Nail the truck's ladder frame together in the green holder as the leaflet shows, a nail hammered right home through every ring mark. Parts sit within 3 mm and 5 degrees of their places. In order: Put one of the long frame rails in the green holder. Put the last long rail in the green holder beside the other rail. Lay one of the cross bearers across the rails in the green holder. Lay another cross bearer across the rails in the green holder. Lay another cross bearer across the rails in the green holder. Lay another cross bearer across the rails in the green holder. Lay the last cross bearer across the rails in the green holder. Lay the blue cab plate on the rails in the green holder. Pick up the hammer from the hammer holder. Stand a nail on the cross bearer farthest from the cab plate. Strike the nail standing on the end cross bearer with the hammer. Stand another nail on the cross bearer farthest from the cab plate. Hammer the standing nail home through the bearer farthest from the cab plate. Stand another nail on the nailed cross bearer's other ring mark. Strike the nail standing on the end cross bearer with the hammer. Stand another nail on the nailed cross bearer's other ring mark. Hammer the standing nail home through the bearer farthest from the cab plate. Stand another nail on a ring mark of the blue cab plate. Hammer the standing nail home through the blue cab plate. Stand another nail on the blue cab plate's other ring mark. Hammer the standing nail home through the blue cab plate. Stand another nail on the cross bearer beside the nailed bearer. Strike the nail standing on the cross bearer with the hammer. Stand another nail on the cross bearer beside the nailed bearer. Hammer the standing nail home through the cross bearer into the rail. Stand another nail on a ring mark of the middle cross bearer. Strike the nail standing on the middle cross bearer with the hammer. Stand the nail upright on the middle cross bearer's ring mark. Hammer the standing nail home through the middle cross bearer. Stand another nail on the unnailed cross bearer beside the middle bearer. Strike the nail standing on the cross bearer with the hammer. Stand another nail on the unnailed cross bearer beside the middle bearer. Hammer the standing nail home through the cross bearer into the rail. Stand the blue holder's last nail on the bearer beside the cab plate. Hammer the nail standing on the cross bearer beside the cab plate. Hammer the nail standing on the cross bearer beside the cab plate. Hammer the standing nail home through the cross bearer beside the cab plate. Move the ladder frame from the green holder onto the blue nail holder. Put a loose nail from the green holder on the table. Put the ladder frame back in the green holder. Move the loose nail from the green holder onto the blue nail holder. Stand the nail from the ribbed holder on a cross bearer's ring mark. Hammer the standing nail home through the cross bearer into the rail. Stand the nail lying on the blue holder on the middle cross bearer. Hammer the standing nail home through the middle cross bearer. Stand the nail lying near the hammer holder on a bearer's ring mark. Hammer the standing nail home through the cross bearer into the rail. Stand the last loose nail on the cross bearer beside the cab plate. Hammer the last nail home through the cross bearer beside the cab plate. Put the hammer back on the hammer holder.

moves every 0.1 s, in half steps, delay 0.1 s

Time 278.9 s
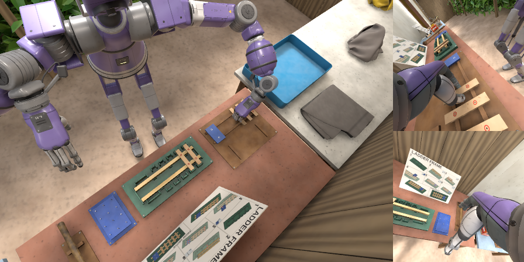C565 R427647304500600500542500409096t515488623i521606624m504606625r487607622e354641323 L567736382500600501577500564006t515469624i516440626m506456571r490460563e557653450

Lm500500497
L500496498m500500497r500500497
L500474498
L498448498m500500497r500499498
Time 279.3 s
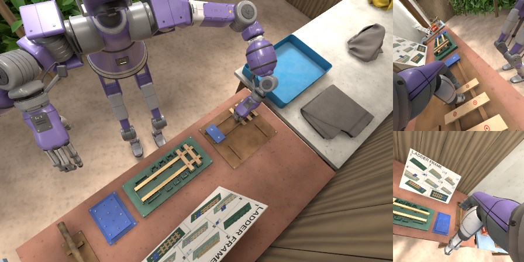C565 R427647304500600500542500409096t515488623i521606624m504606625r487607622e354641323 L567735382500600501577500564006t515469625i515440626m506456568r490460559e557652451

L491434493
L478434481
L454456459m500499499r500499499
L430480438
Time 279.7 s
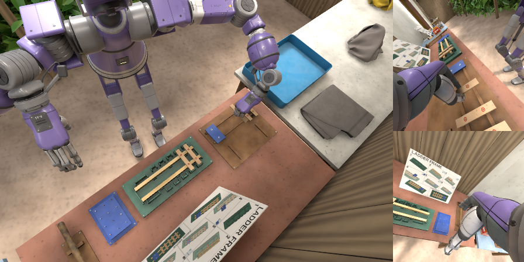C565 R427647304500600500542500409096t515488623i521606624m504606625r487607622e354641323 L564722379500600500576499564006t515469625i515440626m506456565r490459558e556648453

L418496427
L419498427e509516457
L419500427
L418500427
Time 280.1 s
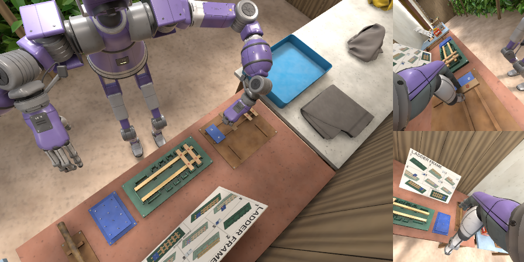C565 R427647304500600500542500409096t515488623i521606624m504606625r487607622e354641323 L547721363500600501577499564006t515469625i515440626m506455565r490458557e558652444

L417502429
L421500429
L419500427
L419500427e494516425
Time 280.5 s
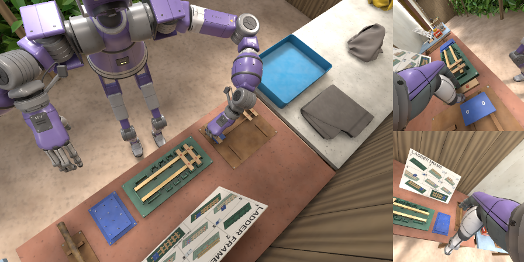C565 R427647304500600500542500409096t515488623i521606624m504606625r487607622e354641323 L530721347500600501577499564006t515469625i515440626m506455565r490458557e558658429

L417500429
L418498427
L419500429
L419502429
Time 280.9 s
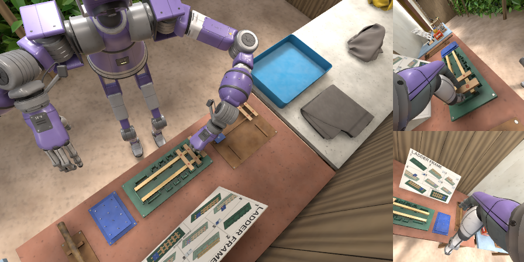C565 R427647304500600500542500409096t515488623i521606624m504606625r487607622e354641323 L512721331500600501577500564006t515469625i515440626m506455565r490458557e555662411

L425508433e467512418
L434516440
L458528463
L480536484
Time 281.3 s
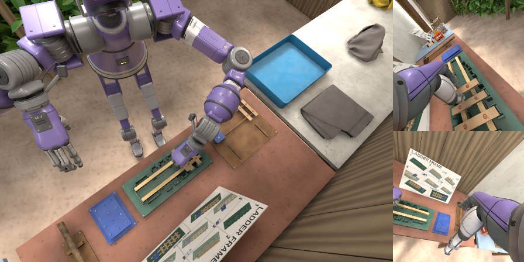C565 R427647304500600500542500409096t515488623i521606624m504606625r487607622e354641323 L497723317500600501577499564006t515469625i515440626m506455565r490458557e548666396

L494526495
hold
hold
hold
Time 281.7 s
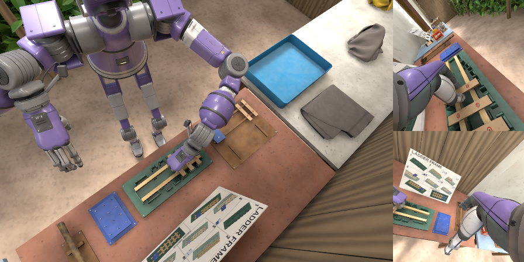C565 R427647304500600500542500409096t515488623i521606624m504606625r487607622e354641323 L496728316500600501577500564006t515469625i515440626m506455565r490458557e547667395

L502506502
L504512504
L504516502
L502514500
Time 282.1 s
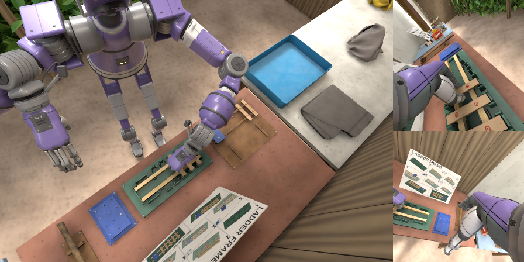C565 R427647304500600500542500409096t515488623i521606624m504606625r487607622e354641323 L496730317500600500576500564006t515469625i515440626m506455565r490458557e547668396

L500508500
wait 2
Lt500496499i500504499
Lt500501500i500501500
Li500499500
Lt500502500i500498500
Lt500502500i500498500
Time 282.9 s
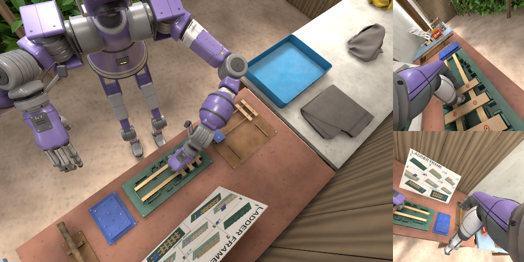C565 R427647304500600500542500409096t515488623i521606624m504606625r487607622e354641323 L496731317500600500577500564009t515471625i515438626m506455565r490458557e547669396

Lt500503500i499497500
Lt500503500i499495500m500500502r500501503
Lt500501500m500499504r500501505
Lm500501506r500501506
Lm500500504r500501505
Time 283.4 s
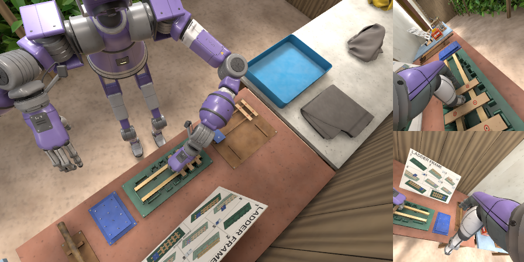C565 R427647304500600500542500409096t515488623i521606624m504606625r487607622e354641323 L496731317500600500577500564014t515473625i515433626m507455568r490459561e547669396

Li500501499r500501504
Lm500500502
L500488500
L500462500
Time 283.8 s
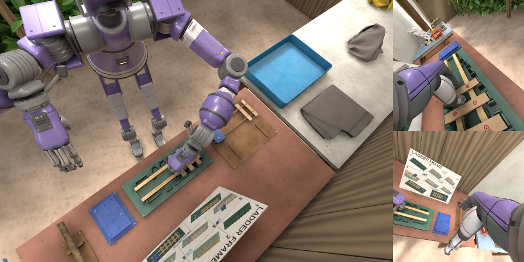C565 R427647304500600500542500409096t515488623i521606624m504606625r487607622e354641323 L496731317500600501577500564013t515473625i515434625m507456571r490460566e547669396

L513448511t500501500i500498500m500500502
L535454534
L557468550500500500500i500499500e536472560
L572484562m499501501e536474574
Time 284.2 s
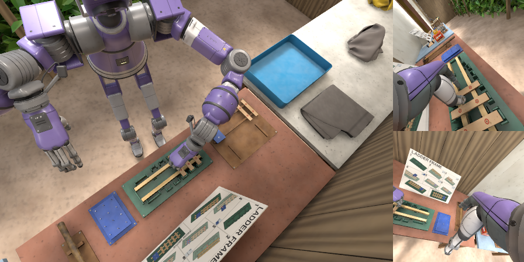C565 R427647304500600500542500409096t515488623i521606624m504606625r487607622e354641323 L501721322500600500576500564015t515474625i515432625m507456573r490460566e552663404

L575498567
L577500569
L577500569
L577502569
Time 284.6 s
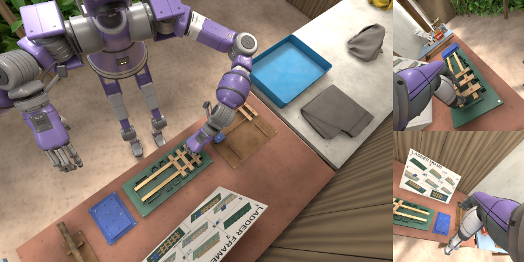C565 R427647304500600500542500409096t515488623i521606624m504606625r487607622e354641323 L517720336500600500576500564014t515474625i515432625m506457574r490460566e557660422

L579502569
L577500569
L579500569
L579500569500500500500
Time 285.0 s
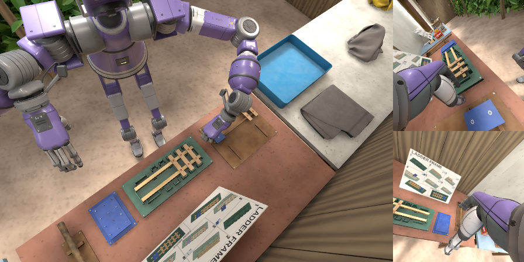C565 R427647304500600500542500409096t515488623i521606624m504606625r487607622e354641323 L534720351500600500577500564014t515474625i515432625m506457574r490460566e558655438

L577500569
L577500569
L577502567
L579502569
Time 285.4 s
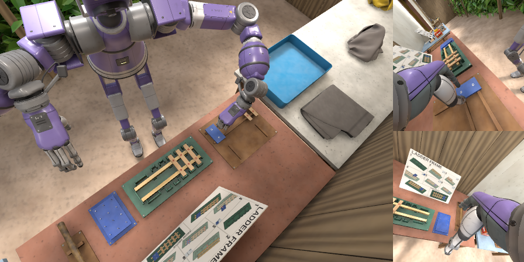C565 R427647304500600500542500409096t515488623i521606624m504606625r487607622e354641323 L550720366500600499576500564014t515474625i515432625m506457574r490460566e557650449

L577500567
L575500567
L573508564
L566520558
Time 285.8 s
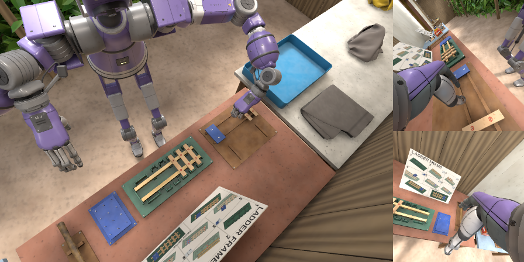C565 R427647304500600500542500409096t515488623i521606624m504606625r487607622e354641323 L567720381500600499576500564014t515474625i515432625m506457574r490460566e556647455

L548532543
L522538521
L507532507
L502514500
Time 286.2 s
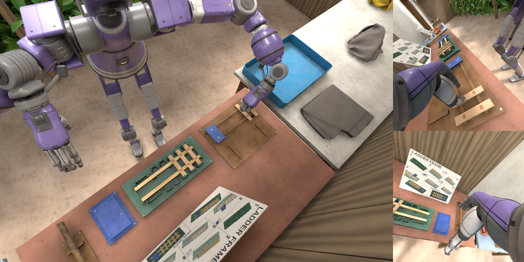C565 R427647304500600500542500409096t515488623i521606624m504606625r487607622e354641323 L575727389500600500577500564014t515474625i515432625m506457574r490460566e556649454

L500504500
hold
hold
L500516498
L500532498
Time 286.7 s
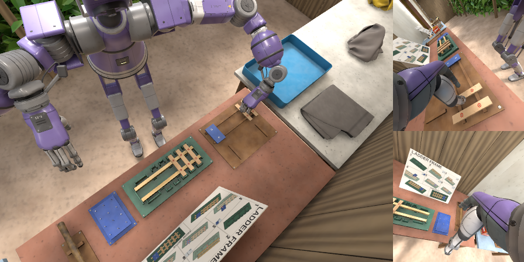C565 R427647304500600500542500409096t515488623i521606624m504606625r487607622e354641323 L575728389500600500576500564014t515474625i515432625m506457574r490460566e556650453

L500540498
L500534498
L500522500
hold
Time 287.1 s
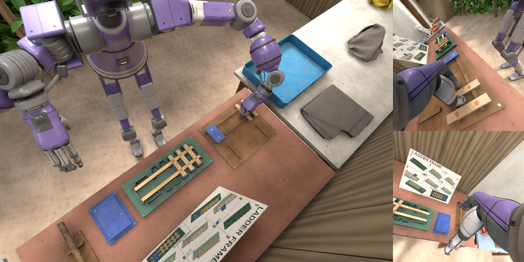C565 R427647304500600500542500409096t515488623i521606624m504606625r487607622e354641323 L575736388500600500576500564014t515474625i515432625m506457574r490460566e556653451

hold
Lt500496500i500502500
Lt500494500i500504500
Lt500494500i500504500
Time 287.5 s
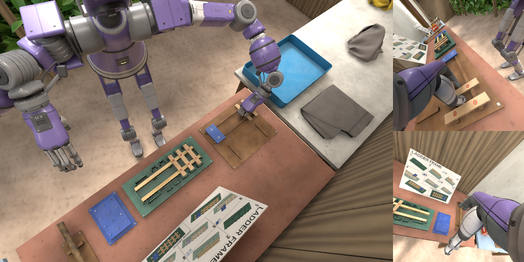C565 R427647304500600500542500409096t515488623i521606624m504606625r487607622e354641323 L575736388500600500576500564011t515471625i515434625m506457574r490460566e556653451

Lt500494500i500505500
Lt500495500i500505500
Lt500499500i500503500
Lt501495498i501504498m500500499
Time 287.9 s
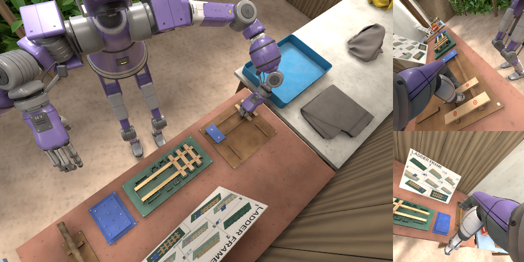C565 R427647304500600500542500409096t515488623i521606624m504606625r487607622e354641323 L575736388500600500576500564005t515467625i516437625m506457574r490460566e556653451

Lt501492497i501507497m500500497r500500497
Li501506498
Lt501492498i501507499m500500497r500500497
Lm500500497r500500497
Lt500493498i501508498m500500497r500500497
Lm500500497r500500497
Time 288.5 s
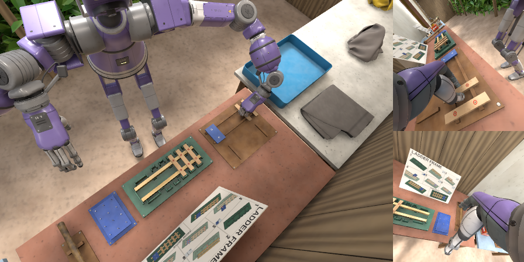C565 R427647304500600500542500409096t515488623i521606624m504606625r487607622e354641323 L575736388500600500576500564004t515466624i516437626m506457570r490460562e556653451

L500496500
L500474500t501492498m500500497r500499498
L498450498
L491434493
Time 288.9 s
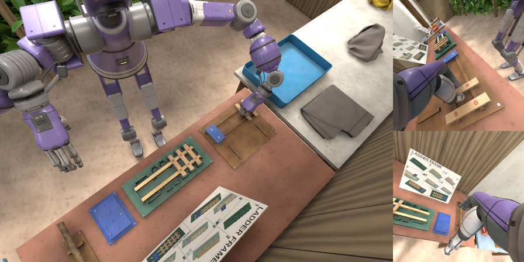C565 R427647304500600500542500409096t515488623i521606624m504606625r487607622e354641323 L575732388500600500577500564004t515466624i516438625m506456567r490459559e556651453

L480432482i501507498m500499498r500499499
L456454461
L434478440
L423494431
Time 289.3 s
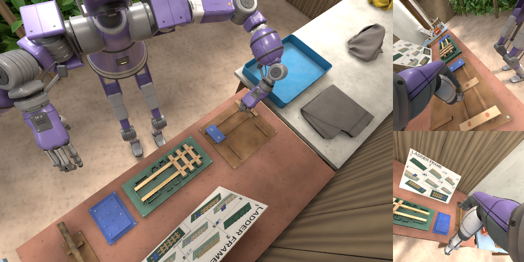C565 R427647304500600500542500409096t515488623i521606624m504606625r487607622e354641323 L568721382500600500576500564005t515466624i516438625m506456564r490458558e556648454

L421498429
L421500431
L419500429
L417500429e507520451
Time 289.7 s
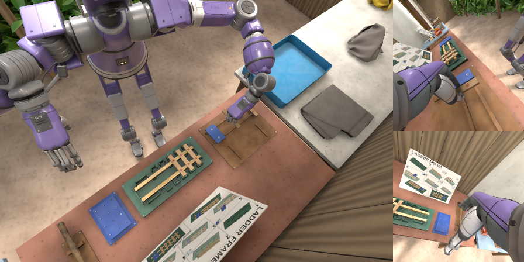C565 R427647304500600500542500409096t515488623i521606624m504606625r487607622e354641323 L552720367500600500576500564005t515466624i516438625m506455564r490458558e557653447

L419500429e506520444
L421500429
L421500431
L419500429
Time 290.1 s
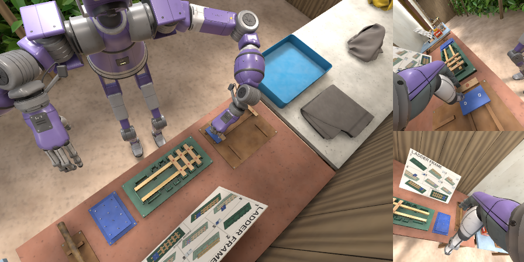C565 R427647304500600500542500409096t515488623i521606624m504606625r487607622e355641322 L534721351500600500576500564005t515466624i516438625m506455564r490458558e558658434

L421500429
L419500429
L421500431
L419500429e477518415
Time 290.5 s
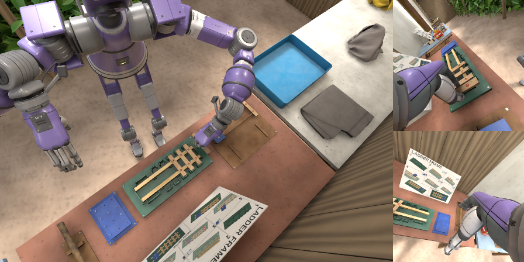C565 R427647304500600500542500409096t515488623i521606624m504606625r487607622e355641322 L517721336500600500576500564005t515466624i516438625m506455564r490458558e556665417

L419500429e473514415
L421498431e467512416
L421502431
L427508434
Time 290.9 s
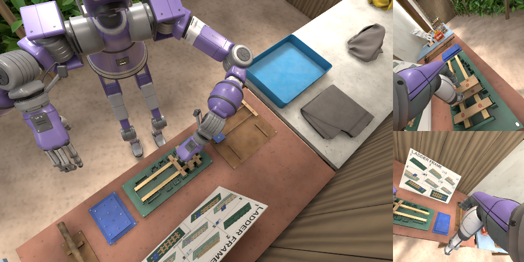C565 R427647304500600500542500409096t515488623i521606624m504606625r487607622e354641323 L500721320500600500577500564005t515466624i516438625m506455564r490458558e549667398

L434518442
L458528463
L482536484
L498526498
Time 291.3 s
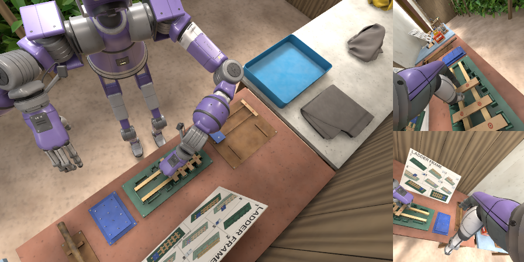C565 R427647304500600500542500409096t515488623i521606624m504606625r487607622e354641323 L488725310500600500577500564005t515466624i516438625m506455564r490458558e541671389

hold
L500500500
hold
hold
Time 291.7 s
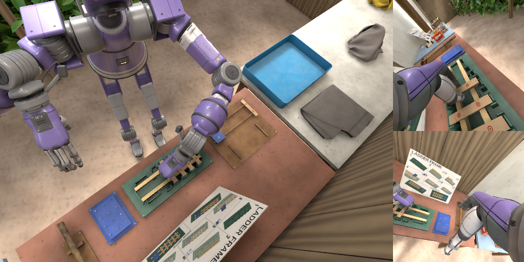C565 R427647304500600500542500409096t515488623i521606624m504606625r487607622e354641323 L488727310500600500576500564005t515466624i516438625m506455564r490458558e541672389

hold
L504508504502498500500
L505514507502496502500
L506516505
L502516500
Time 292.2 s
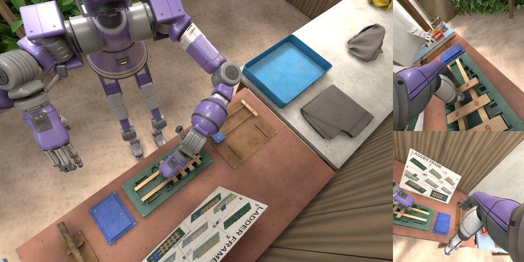C565 R427647304500600500542500409096t515488623i521606624m504606625r487607622e354641323 L489729310499600501575500566005t515466624i516438625m506455564r490458558e541673390

L500512500
L500504500
hold
hold
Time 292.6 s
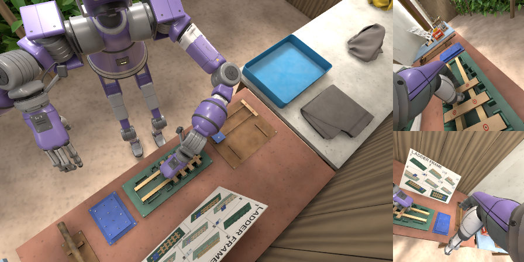C565 R427647304500600500542500409096t515488623i521606624m504606625r487607622e354641323 L489731310499600501575500566006t515467625i515437626m506455564r490458558e541674390

Lt501496499i500504499
Lt500501500i500501500
Li500499500
Lt500502500i500498500
Lt500502500i500498500
Lt500503500i500497500
Lt500504500m500500502r500500501
Lm500502504r500501505
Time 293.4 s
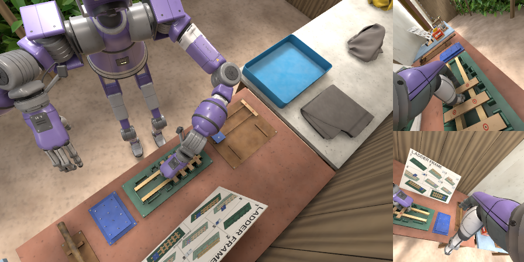C565 R427647304500600500542500409096t515488623i521606624m504606625r487607622e354641323 L489731310499600501575500566011t515471625i516434626m506456564r490458558e541674390

Lm500502505
Lm500502504r500501506
L500484500i499501500m500501504
L502458502m500500502r500500503e510474497
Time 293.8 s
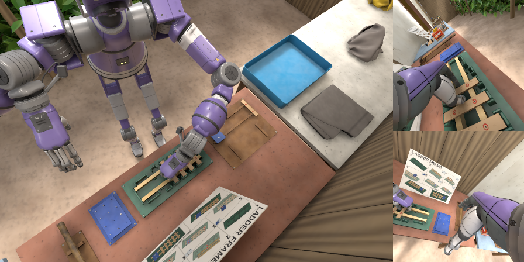C565 R427647304500600500542500409096t515488623i521606624m504606625r487607622e354641323 L489730310499600501575500566012t515472625i515433626m506458570r490460564e541674390

L517448514t500502500i499499500m500500502
L540454537i500499500m500499502r500500501
L562470555
L577486567
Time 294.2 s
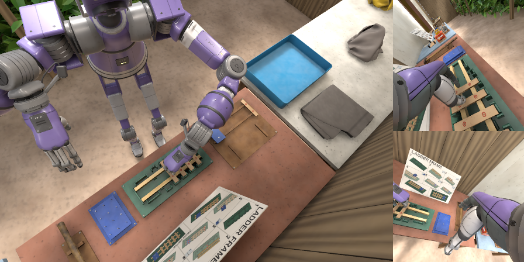C565 R427647304500600500542500409096t515488623i521606624m504606625r487607622e354641323 L497720317499600500575500566015t515474625i515432626m506458572r490460566e548668398

L581498571m500499502
L582500573
L579500571e529476582
L581502571e523472581
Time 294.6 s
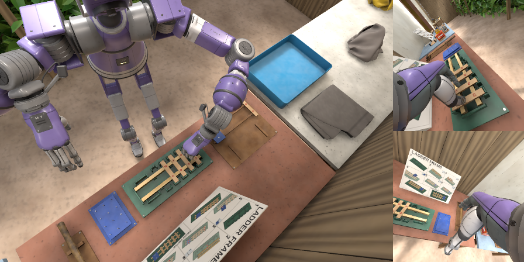C565 R427647304500600500542500409096t515488623i521606624m504606625r487607622e354641323 L514720333499600500575501566015t515474625i515432626m506457574r490460566e556664417

L581500571
L581500571502502500500
L583502571
L583500571
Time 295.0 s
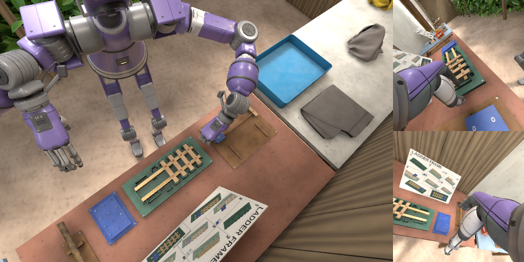C565 R427647304500600500542500409096t515488623i521606624m504606625r487607622e354641323 L532720349499600500576500565015t515474625i515432626m506457574r490460566e558659434

L583500571
L582500573
L581500571
L582500573500500498500
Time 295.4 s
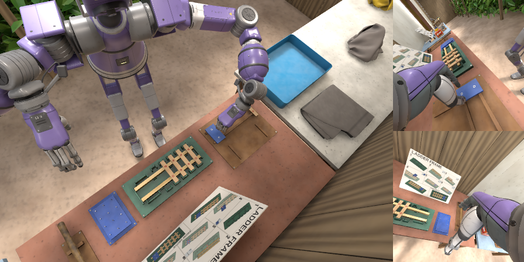C565 R427647304500600500542500409096t515488623i521606624m504606625r487607622e354641323 L549720365499600500576500565015t515474625i515432626m506457574r490460566e557653447

L582500573
L581502571
L581502571
L581500571500502500500
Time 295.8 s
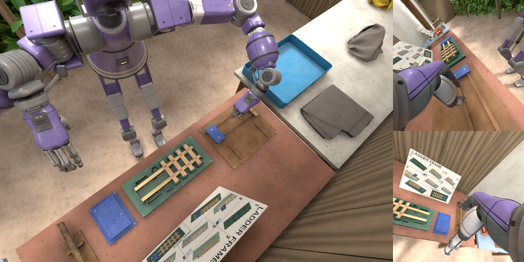C565 R427647304500600500542500409096t515488623i521606624m504606625r487607622e354641323 L567720381500600500576500565015t515474625i515432626m506457574r490460566e556648455

L577506567
L573518564
L555530548
L528540523
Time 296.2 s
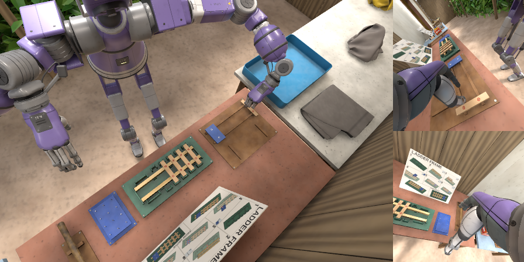C565 R427647304500600500542500409096t515488623i521606624m504606625r487607622e354641323 L582723394499600499576501565015t515474625i515432626m506457574r490460566e556648455

L507534507
L500518502
hold
hold
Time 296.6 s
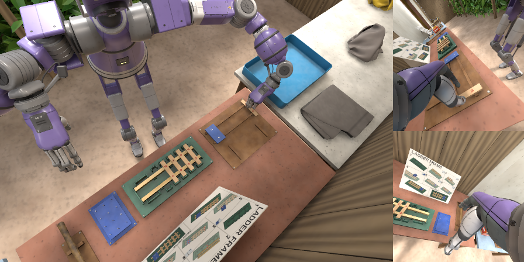C565 R427647304500600500542500409096t515488623i521606624m504606625r487607622e354641323 L583728395500600500576500565015t515474625i515432626m506457574r490460566e556650453

hold
L500516498
L502532498
L502538498
L500534500
